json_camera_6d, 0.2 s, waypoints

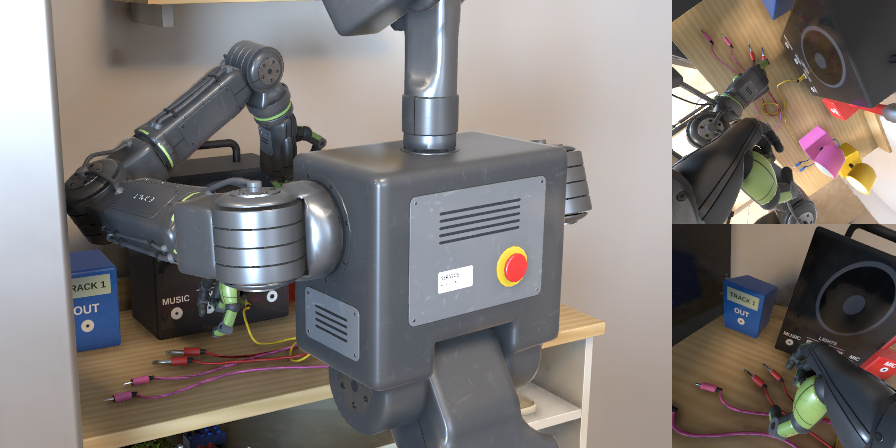R -199 156 1605, -36 91 21, -41 -36 84, 39, tips 15 10 115, 15 84 115, 6 44 74, -9 40 66, -21 39 59. L -32 -86 1595, 70 25 67, 44 -89 -13, 13, tips 17 -27 106, 17 -67 108, 6 -44 74, -10 -40 66, -21 -39 60. Base. Camera 627, 0 -97 -25
{"right": {"position": [-0.199, 0.156, 1.605], "rotation": [-0.839, -0.221, -0.497, -0.405, -0.355, 0.842], "gripper": 0.039, "thumb": [0.015, 0.010, 0.115], "index": [0.015, 0.084, 0.115], "middle": [0.006, 0.044, 0.074], "ring": [-0.009, 0.040, 0.066], "little": [-0.021, 0.039, 0.059]}, "left": {"position": [-0.032, -0.086, 1.595], "rotation": [-0.561, -0.379, 0.736, 0.437, -0.891, -0.126], "gripper": 0.013, "thumb": [0.017, -0.027, 0.106], "index": [0.017, -0.067, 0.108], "middle": [0.006, -0.044, 0.074], "ring": [-0.010, -0.040, 0.066], "little": [-0.021, -0.039, 0.060]}, "base": [0.000, 0.000, 0.000]}

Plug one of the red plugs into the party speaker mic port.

{"right": {"position": [-0.242, 0.188, 1.602], "rotation": [-0.904, -0.332, -0.271, -0.187, -0.263, 0.946], "gripper": 0.038, "thumb": [0.015, 0.010, 0.115], "index": [0.015, 0.084, 0.115], "middle": [0.006, 0.044, 0.074], "ring": [-0.010, 0.040, 0.066], "little": [-0.021, 0.039, 0.059]}, "left": {"position": [-0.032, -0.086, 1.594], "rotation": [-0.558, -0.380, 0.738, 0.441, -0.889, -0.123], "gripper": 0.014, "thumb": [0.017, -0.027, 0.106], "index": [0.017, -0.067, 0.108], "middle": [0.006, -0.044, 0.074], "ring": [-0.010, -0.040, 0.066], "little": [-0.021, -0.039, 0.059]}, "base": [0.000, 0.000, 0.001]}
